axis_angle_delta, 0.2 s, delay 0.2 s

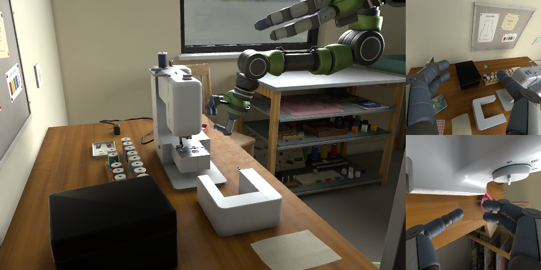R 517 -289 112, 49 -62 -62, 16 -64 75, 30, tips 0 -25 129, 12 23 131, -12 23 131. L 520 190 420, 93 -13 -34, -14 -99 0, 86, tips 0 52 146, 12 -51 146, -12 -51 146. Base. Camera 721 726 433, -16 -93 -34, -99 17 0

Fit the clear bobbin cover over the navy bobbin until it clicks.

right position: 2.4 4.4 1.5; rotation: -0.44 0.24 0.86 44.2; gripper: 1.5; thumb: 0.0 0.3 -0.2; index: 0.0 -0.3 -0.1; middle: 0.0 -0.3 -0.1
left position: 0.0 0.0 0.0; gripper: 8.6; thumb: 0.0 0.0 0.0; index: 0.0 0.0 0.0; middle: 0.0 0.0 0.0
base: 0.0 0.0 0.0
